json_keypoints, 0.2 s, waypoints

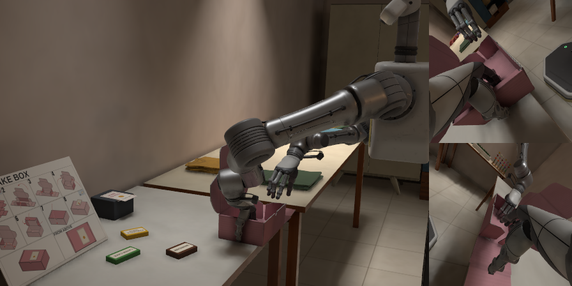R 440 -138 879, 11 16 -98, 20 96 18, 104, tips 9 -9 133, 25 112 135, 7 112 135, -11 113 131. L 498 117 800, 5 3 -100, 9 100 3, 55, tips 13 -16 134, 25 -88 135, 7 -85 135, -11 -86 131. Base. Camera -41 1653 1429, 38 -90 -19, -92 -40 2
{"right": {"points": [426.2, -157.4, 996.2, 427.9, -198.0, 867.5, 452.1, -78.7, 889.6], "thumb": [8.9, -9.3, 133.0], "index": [25.5, 112.1, 134.9], "middle": [6.6, 112.2, 135.4], "ring": [-11.1, 112.6, 131.1]}, "left": {"points": [491.6, 114.1, 919.7, 501.0, 154.5, 801.0, 494.5, 79.8, 798.7], "thumb": [12.9, -15.6, 133.8], "index": [25.0, -88.3, 135.1], "middle": [6.8, -85.3, 135.3], "ring": [-11.1, -86.4, 131.4]}, "base": [0.0, 0.0, 0.000]}

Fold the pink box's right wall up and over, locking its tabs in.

{"right": {"points": [402.6, -177.1, 987.3, 409.5, -209.0, 856.3, 447.0, -95.8, 889.1], "thumb": [8.7, -9.3, 132.9], "index": [25.0, 111.8, 134.9], "middle": [6.7, 111.6, 135.4], "ring": [-11.1, 112.1, 131.1]}, "left": {"points": [489.4, 114.9, 906.0, 499.4, 158.8, 789.2, 492.9, 87.5, 783.9], "thumb": [12.5, -15.5, 133.7], "index": [25.2, -83.1, 135.9], "middle": [6.4, -85.0, 135.3], "ring": [-11.1, -86.6, 131.4]}}
